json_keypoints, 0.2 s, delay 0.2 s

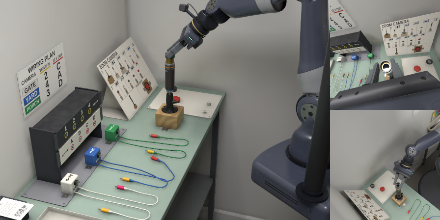R 563 179 275, 50 50 -70, 71 -71 0, 33. Camera -671 1115 912, 70 -52 -49, -60 -80 0
{"arm": {"points": [502.4, 118.2, 359.5, 544.0, 197.5, 275.4, 581.5, 159.9, 275.2]}}

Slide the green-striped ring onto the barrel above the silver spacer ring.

{"arm": {"points": [502.6, 117.8, 350.7, 545.5, 195.9, 266.5, 580.3, 160.9, 266.3]}}
